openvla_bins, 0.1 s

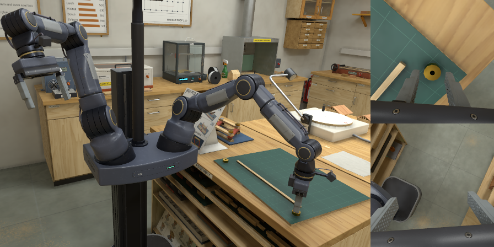R -391 -67 850, 32 94 12, -48 27 -83, 110. L 412 302 1085, -5 94 33, -47 27 -84, 40. Base. Camera 675, 4 -94 -33

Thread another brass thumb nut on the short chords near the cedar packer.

128 128 128 128 128 128 255 128 132 130 128 128 128 93 128 128 128
